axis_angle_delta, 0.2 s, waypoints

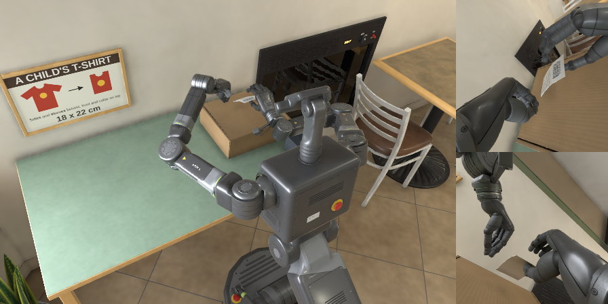R 541 -113 212, 92 -2 -38, 38 -2 93, 33, tips 15 26 123, 21 72 125, 4 75 125, -13 72 122, -27 74 109. L 613 -29 177, 11 -22 -97, -46 85 -24, 0, tips 14 -42 123, 22 -52 125, 4 -50 125, -13 -51 122, -27 -53 109. Base. Camera -487 655 1157, 59 -38 -71, -51 -86 4

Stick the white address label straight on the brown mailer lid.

right position: 0.1 0.4 0.0; rotation: -0.29 -0.56 -0.77 0.1; gripper: 2.2; thumb: 0.1 0.6 -0.1; index: 0.0 -0.5 0.0; middle: 0.0 -0.5 0.0; ring: 0.0 -0.3 0.0; little: 0.0 -0.3 0.0
left position: -0.2 0.3 -0.1; rotation: 0.54 0.58 0.62 0.2; thumb: 0.0 -0.2 -0.1; index: -0.1 0.2 -0.1; middle: 0.0 0.0 0.0; ring: 0.0 0.0 0.0; little: 0.0 0.0 0.0
base: 0.1 0.0 0.0
